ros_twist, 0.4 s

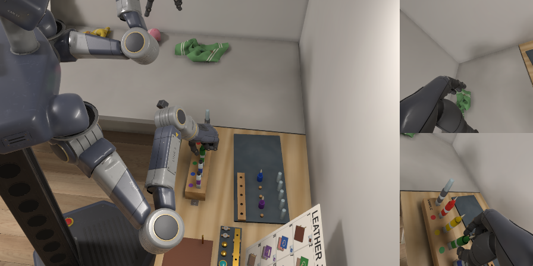R 436 -163 117, 0 0 -100, 99 16 0, 14, tips 15 27 124, 15 67 125, 6 44 74, -10 40 66, -21 39 59. L 478 262 381, 0 0 -100, -100 0 0, 96, tips 15 12 123, 21 -106 124, 4 -106 125, -13 -107 122, -28 -104 102. Base. Camera 97 -908 1041, 28 63 -72, 91 -40 0

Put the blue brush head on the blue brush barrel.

right_twist: {linear: {x: 0.038, y: -0.026, z: 0.114}, angular: {x: 0.00, y: 0.00, z: 0.02}}
right_gripper: {position: 0.014}
right_thumb: {thumb_x: 0.000, thumb_y: 0.000, thumb_z: 0.000}
right_index: {index_x: 0.000, index_y: 0.000, index_z: 0.000}
right_middle: {middle_x: 0.000, middle_y: 0.000, middle_z: 0.000}
right_ring: {ring_x: 0.000, ring_y: 0.000, ring_z: 0.000}
right_little: {little_x: 0.000, little_y: 0.000, little_z: 0.000}
left_twist: {linear: {x: 0.000, y: 0.000, z: 0.000}, angular: {x: 0.00, y: 0.00, z: 0.00}}
left_gripper: {position: 0.096}
left_thumb: {thumb_x: 0.000, thumb_y: 0.000, thumb_z: 0.000}
left_index: {index_x: 0.000, index_y: 0.000, index_z: 0.000}
left_middle: {middle_x: 0.000, middle_y: 0.000, middle_z: 0.000}
left_ring: {ring_x: 0.000, ring_y: 0.000, ring_z: 0.000}
left_little: {little_x: 0.000, little_y: 0.000, little_z: 0.000}
cmd_vel: {linear: {x: 0.000, y: 0.000}, angular: {z: 0.000}}
